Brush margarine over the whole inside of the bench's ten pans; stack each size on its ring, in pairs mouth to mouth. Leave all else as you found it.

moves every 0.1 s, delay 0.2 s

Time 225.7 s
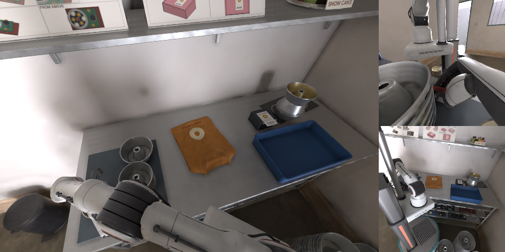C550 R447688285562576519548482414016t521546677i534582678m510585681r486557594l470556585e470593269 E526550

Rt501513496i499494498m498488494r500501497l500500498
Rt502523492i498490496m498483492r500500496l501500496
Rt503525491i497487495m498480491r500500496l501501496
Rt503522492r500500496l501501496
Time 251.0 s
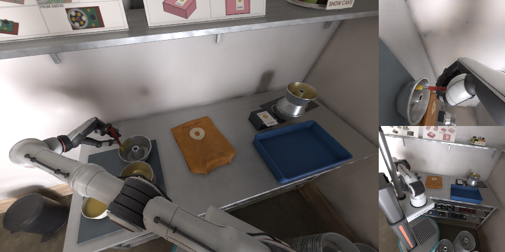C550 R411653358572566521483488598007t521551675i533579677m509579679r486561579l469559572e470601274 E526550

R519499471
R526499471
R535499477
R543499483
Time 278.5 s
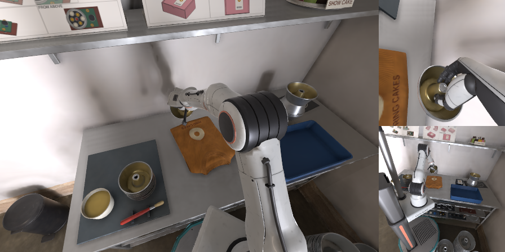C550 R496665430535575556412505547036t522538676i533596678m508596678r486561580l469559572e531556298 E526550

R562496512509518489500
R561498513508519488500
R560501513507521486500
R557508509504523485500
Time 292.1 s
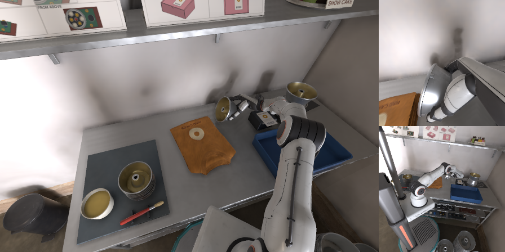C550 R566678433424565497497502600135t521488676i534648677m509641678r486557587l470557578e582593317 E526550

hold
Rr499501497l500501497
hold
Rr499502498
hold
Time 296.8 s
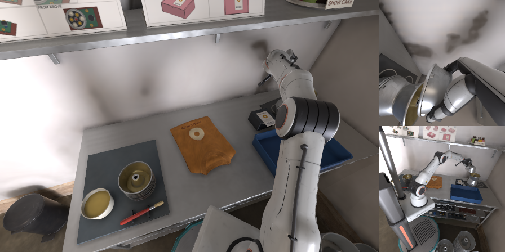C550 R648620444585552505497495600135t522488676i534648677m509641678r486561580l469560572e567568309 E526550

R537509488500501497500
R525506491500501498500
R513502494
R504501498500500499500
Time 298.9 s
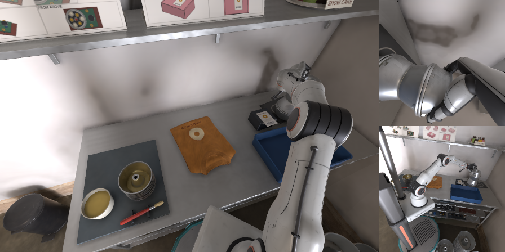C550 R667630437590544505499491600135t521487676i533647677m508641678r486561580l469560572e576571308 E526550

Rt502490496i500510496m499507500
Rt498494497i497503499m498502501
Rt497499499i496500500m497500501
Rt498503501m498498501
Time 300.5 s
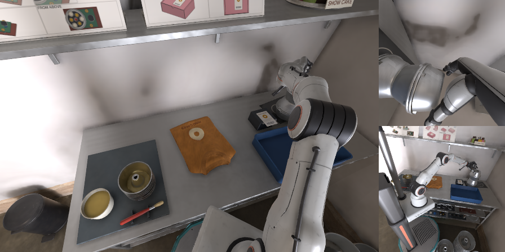C550 R664622436590544505499492600136t522475672i531659673m506654678r486561580l469560572e573567306 E526550

hold
hold
R495505497503502505500
R488512495505504510500
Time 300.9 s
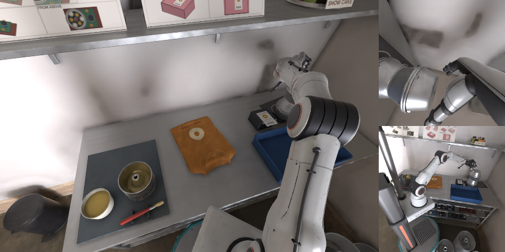C550 R660618436590544504499492600136t522475672i531659673m506654678r486561580l469560572e571564305 E526550

R480518492507507515500
R475521490509509519500
R469524487509511522500
R464524485509512524500
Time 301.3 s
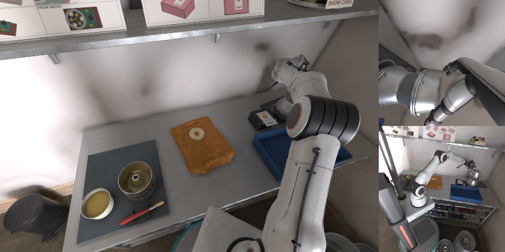C550 R656622435585553503504487599136t522475672i531659673m506654678r486561580l469560572e570563304 E526550

R461525483508513524500
R462526481506514524500
R465529480505514525500
R471529479505515524500
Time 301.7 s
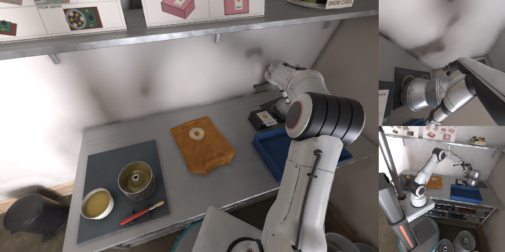C550 R638636429560580500529478593136t522475672i531659673m506654678r486561580l469560572e566559301 E526550

R479530477504516524500
R485529476503517524500
R491524475502519522500
R494518474501519520500
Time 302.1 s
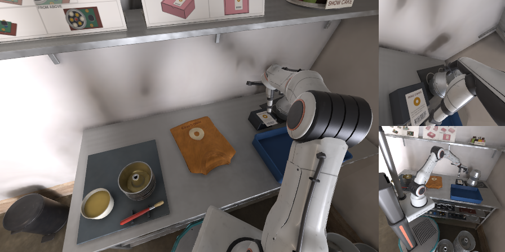C550 R624650421529596498555485582136t522475672i531659673m506654678r486561580l469560572e565555298 E526550

R496511476501518518500
R497507479500516515500
R497503484500512511500
R498501488500508507500
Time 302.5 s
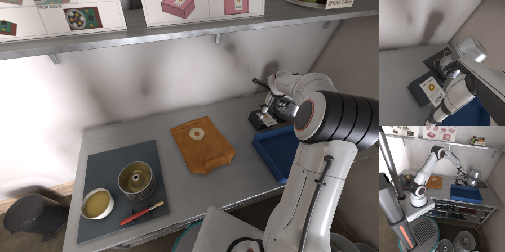C550 R618659411498600498578503563136t522475672i531659673m506654678r486561580l469560572e567554296 E526550

R499500493499504504500
hold
hold
hold
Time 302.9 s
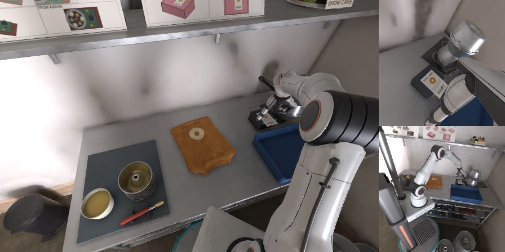C550 R617660406486599500585512552136t522475672i531659673m506654678r486561580l469560572e568553294 E526550

hold
Rt524516505i501508496m500505499r500499501
Rt566554499i503517490m500517496r500492519l502496507
Rt584598475i505535474m500544483r497513569l501497540
Rt553626445i506534472m500545480r491582587l488537572
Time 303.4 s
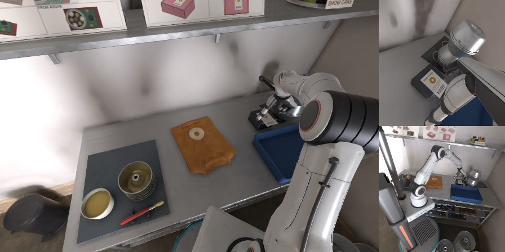C550 R617660406485599499584513552136t528478673i531661672m506655677r486561580l469560572e568553295 E526550

Rt493616437i504521481m500535480r487647536l474603550
Ri502508491m500520483r493622491l473614504
Rt473531482i501504495m500512488l482571476
Rt488511492r501514488l498523482
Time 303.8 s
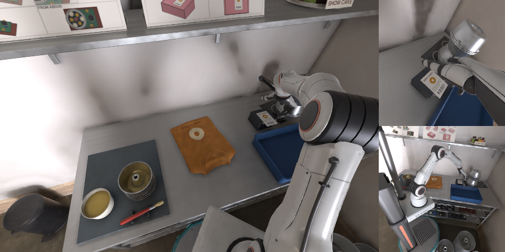C550 R617660406485599499584513552082t615596635i537698645m506702659r479607670l465575637e568553295 E526550

Rt493504499i500502498m500491508r500508492l501505495
Rm500489511
Rm500489510r500503496
Rm500488510
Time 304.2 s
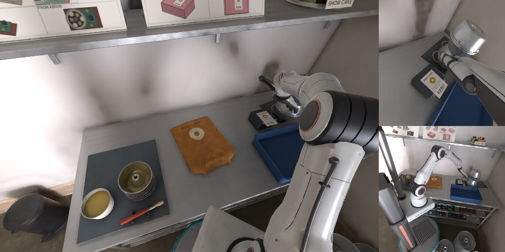C550 R617660406485599499584513552041t580647605i538703638m506715648r475702642l443672623e568553295 E526550

hold
Rm500492506
Rm500495503
hold
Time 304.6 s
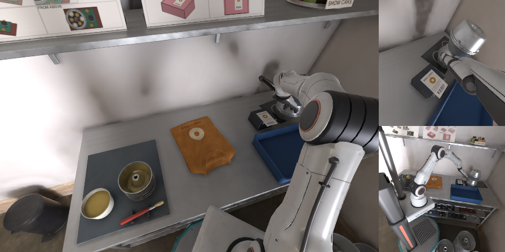C550 R617660406485599499584513552033t579647607i538704638m506698662r475705638l443673622e568553295 E526550

Rm500497501
Rm500497501
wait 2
R500511499
R500522499
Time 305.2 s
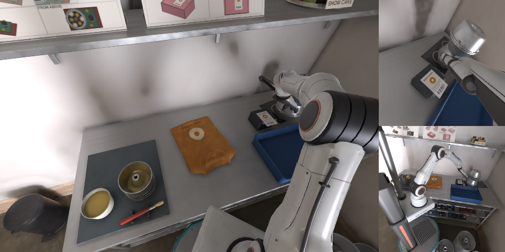C550 R617660406485599499584513552029t579647607i538704638m506691666r475705638l443673622e568553295 E526550

R501525499
R502519501
R503517501
R503517501
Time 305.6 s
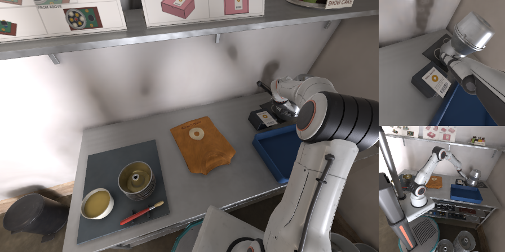C550 R617669406485599499584513552029t579647607i538704638m506691666r475705638l443673622e569556297 E526550

R503518501
R503517502
R502517501
R502515500
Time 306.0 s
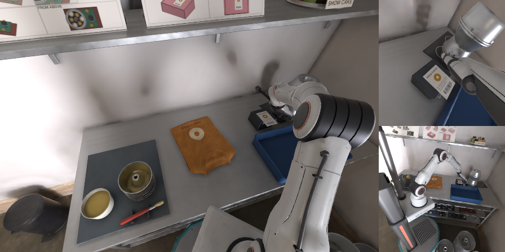C550 R618677407485599499584513552029t579647607i538704638m506691666r475705638l443673622e571559300 E526550

R501509499
hold
hold
hold
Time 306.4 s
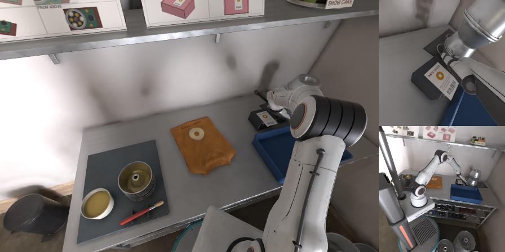C550 R619682408485599499584513552029t579647607i538704638m506691666r475705638l443673622e572562303 E526550

hold
R502500498500498501500
R504501496499496501500
R505502495499495502500
R504502495499495502500
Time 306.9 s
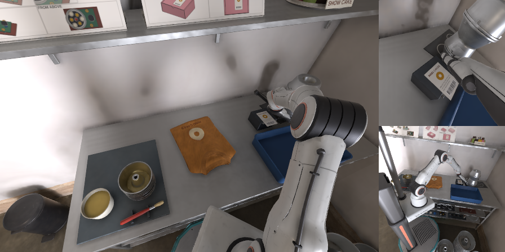C550 R619682408485599499584513552029t579647607i538704638m506691666r475705638l443673622e572562303 E526550

R503501495499496502500
R503501496499497501500
R505500499500498501500
R505500501500499501500
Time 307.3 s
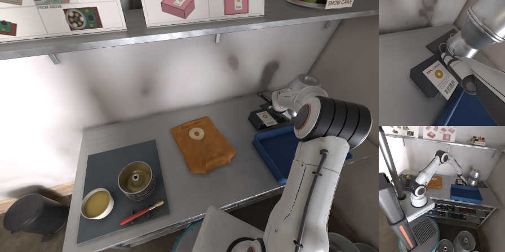C550 R620683406483598496579517559029t579647607i538704638m506691666r475705638l443673622e574563302 E526550

R506499503500499500500
R505500503
R507499503
R508499503500499500500
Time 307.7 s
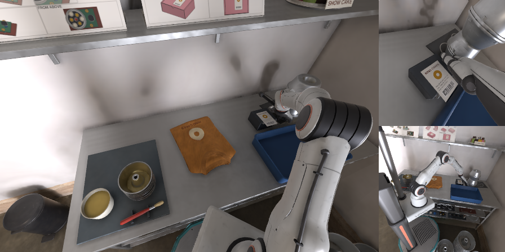C550 R623684406482598494578518561029t579647607i538704638m506691666r475705638l443673622e576564303 E526550

R510499504501498499500
R512500505
R513500505502499499500
R513500506502498499500
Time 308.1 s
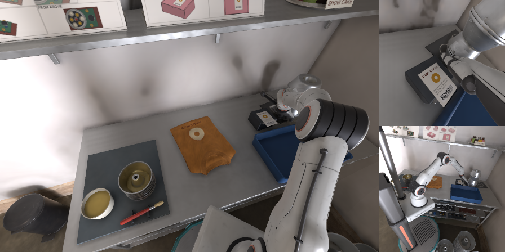C550 R626684408483598494576517562028t579647607i538702639m506691666r475705638l443673622e578567304 E526550

R512501506502498499500
R512501507502499498500
R512502506502499498500r500501499
R512502507502499498500
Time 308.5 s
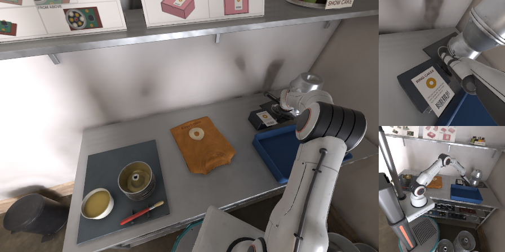C550 R631685411484599495575515564028t579647607i538703639m506691666r475705639l443673622e580570306 E526550

R512502507503499498500
R511502507503499497500
R511501507503499497500
R511501507502499498500i499500500
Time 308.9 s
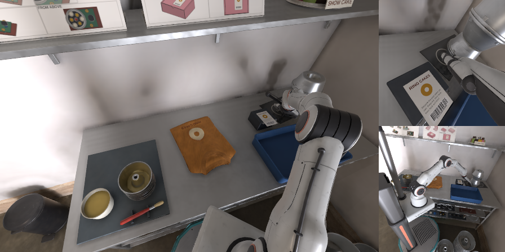C550 R637686414486599498574512566028t579647607i538703639m506691666r474705639l443673622e582574307 E526550

R512502507503499498500r501502498
R511502507503499498500
R511502507503499497500
R511502508i500501499r501501499
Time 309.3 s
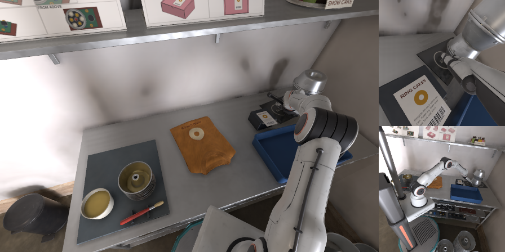C550 R642688418489599500574508567028t579647607i538703639m506691666r474704639l443673622e584577308 E526550

R511503508503500497500
R510503508503500497500
R509502508503500497500
R509502509503500498500r500501499
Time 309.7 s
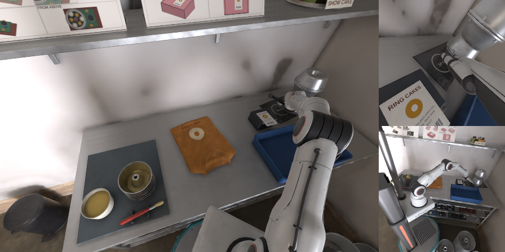C550 R646689421492600503573504568028t579647607i538703639m506691666r475705639l443673622e586582310 E526550

R510503509503500498500
R510503508503500497500
R509503508503500497500
R509502509503500497500
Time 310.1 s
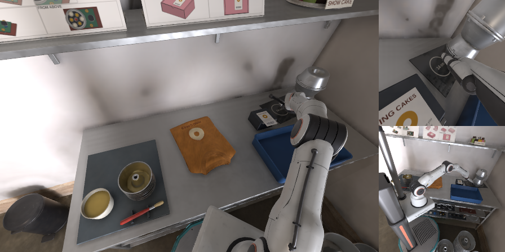C550 R650691425495600506573499568028t579647607i538703639m506691666r475705639l443673622e588587312 E526550

R510502509503500497500
R510503509503500497500
R510503509503501497500
R509503508503501498500
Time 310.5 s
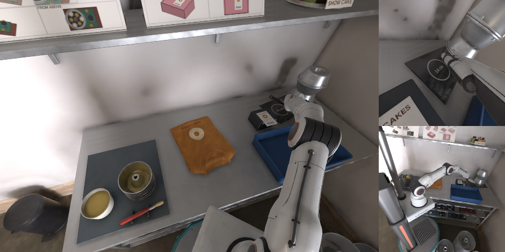C550 R655693430499599510573494568028t579647607i538703639m506691666r475705639l443673622e589592313 E526550

R509502509503500498500
R510502509503500497500
R510503509503500497500
R509502508503500498500
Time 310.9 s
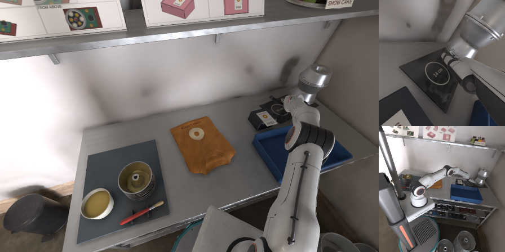C550 R660694435502599514573489567028t579647607i538703639m506691666r475705639l443673622e590599315 E526550

R508501506503500498500
R506501505
R505500504502500498500
R504500503
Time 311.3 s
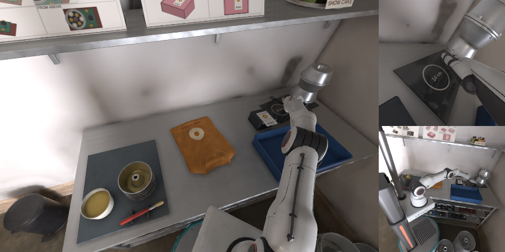C550 R663696438505598517573485566028t579647607i538703639m506691666r475705639l443673622e591606316 E526550

R502499502
R501499500
hold
hold
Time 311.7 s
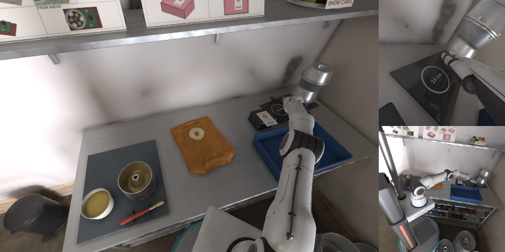C550 R665696440507598519573482566028t579647607i538703639m506691666r475705639l443673622e592610316 E526550

R496497495
R491494491
R485485488
R483477486
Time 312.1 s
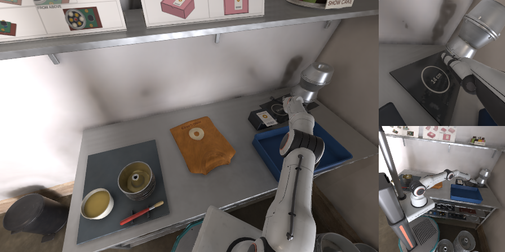C550 R665696440507598519573482566028t579647607i538703638m506691666r475705639l443673622e591608316 E526550

R480467488499500500500
R476462491498499501500
R468454494498497501500
R463450496498496501500
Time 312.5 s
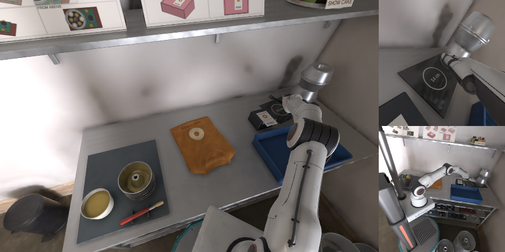C550 R660689436507598520573481566029t579647607i538704638m506691666r475706638l443673622e588590313 E526550

R463450497498496501500
R467456496498496501500
R474467496499497501500
R482478497499498501500
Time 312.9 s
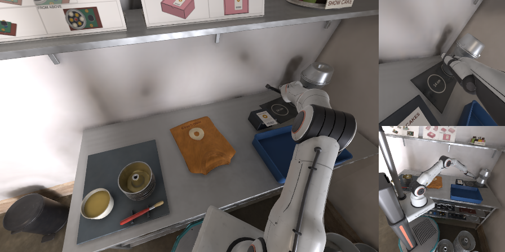C550 R644667434507598519570482569029t579647607i538704638m506691666r475706638l443673622e580573308 E526550

R490488498
hold
R500499499500499501500
hold
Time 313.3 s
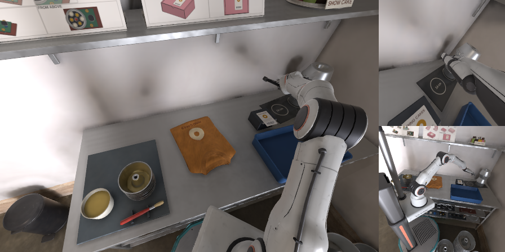C550 R636656433506598518568483572029t579647607i538704638m506691666r475706638l443673622e576565304 E526550

hold
hold
Rt513490505i500493507m500498501r500498502
Rt531454529i498477522m501487506r501470522l501491508
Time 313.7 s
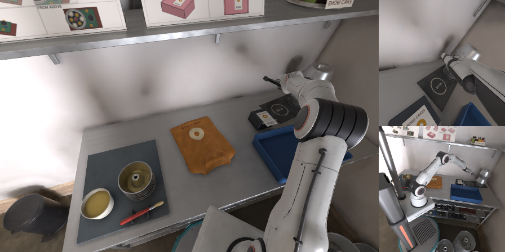C550 R636656433505598518567483572029t579647607i538704638m506691666r475706638l443673622e576565304 E526550

Rt518411554i497465529m502478509r506397527l509443526
Rt467379563i497456529m503466509r510362477l522394500
Rt418385540m502473506r509397435l524401454
Rt428427513i499484507m501484502r505459437l507446442
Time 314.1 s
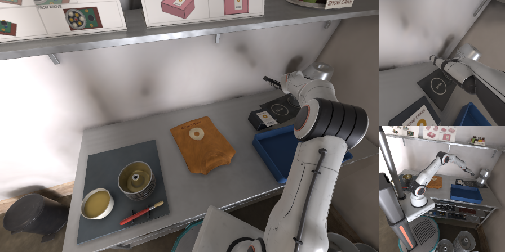C550 R636656433505598518567483572056t608602636i536681659m507677672r477661666l446654637e576565304 E526550

Ri499494503m500494501l508490463
R500499499t487488497i500498501r500499491l505500492
R498499498t494502500i500496501m500496500r500500494l503500496
R486497494499499500500t496511501i500491501m500491500
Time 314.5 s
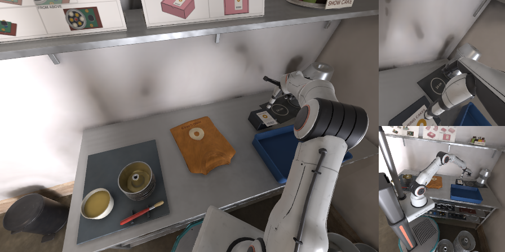C550 R636656433505598518567483572136t527489677i534648677m509650678r486557600l468555589e576565304 E526550

R473495490498498500500t499515501i500486501m500488500
R459492484496496500500t500512500i500489500m500488500
R450492478495496501500t500510500i500489500m500488500
R444492474495495501500t500511500i500489500m500488500
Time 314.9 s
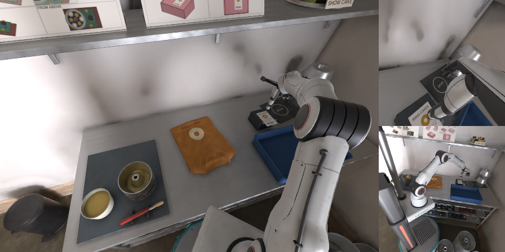C550 R632656432504598517566484573126t522495677i534641678m509643678r486557594l470555585e573562302 E526550

R440493470494494501500t500512500i500489500m500488500
R441494468494494501500t500510500i500489500m500488500
R440495467494494501500t500509500i500489500m500488500
R441496466495494501500t500509500i500489500m500488500
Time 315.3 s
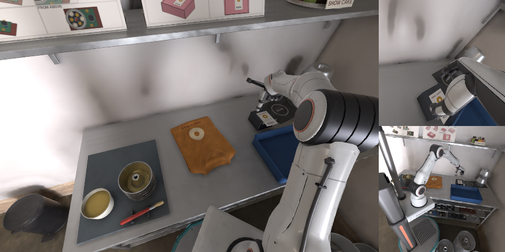C550 R607653421503599511560489579091t522511677i534623678m509625678r486557594l470555585e563551293 E526550

R441496466496493502500t500509500i500488500m500488500
R442496465496493502500t500509500i500488500m500488500
R442496465496493501500t500509500i500494500m500495500
R441496465497492501500t500508500i500495500m500495500
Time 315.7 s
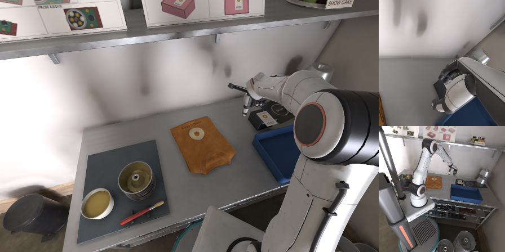C550 R581651407502600506553494585065t522523677i534609678m509609678r486557594l470555585e554542281 E526550

R441495465498492501500t500503500m500496500
R442495465498492502500m500498500
R441495464498492502500t500507498i500495499m500496499r500501498l500501497
R443495464499491502500t500502500i500499500m500499500r500501500l500500499
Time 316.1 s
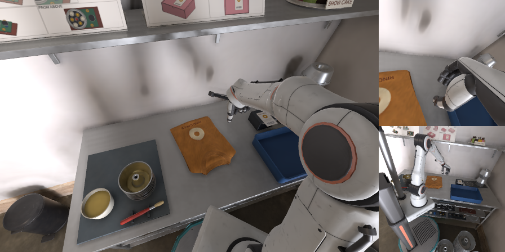C550 R555649393502600504543496590047t522532677i534600678m509601678r486557594l470555585e548536268 E526550

R443495463500491502500
R444495462500491503500i500502500r500500501
R445495461500491503500
R445495460500490503500
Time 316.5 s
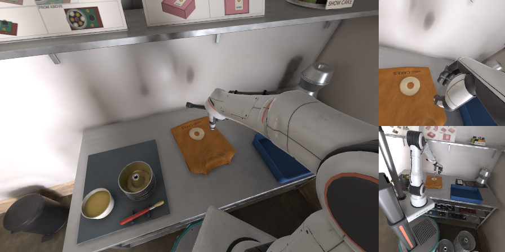C550 R533648380501600504533496594041t522535676i534598678m509598678r486557593l470555584e545532255 E526550

R445496459500490503500
R446496460500490504500
R446497460500489504500
R446498458500488504500
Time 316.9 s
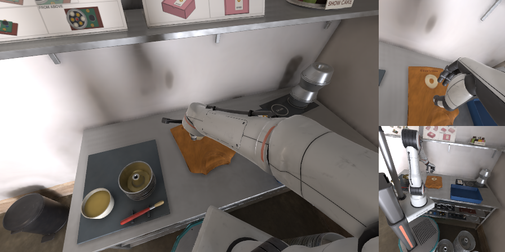C550 R505645361497600506519494598044t522534677i534599678m509599678r486557594l470555584e546531244 E526550

R447498459500488504500
R446499458500488505500
R448500458500488505500
R449501457500487505500
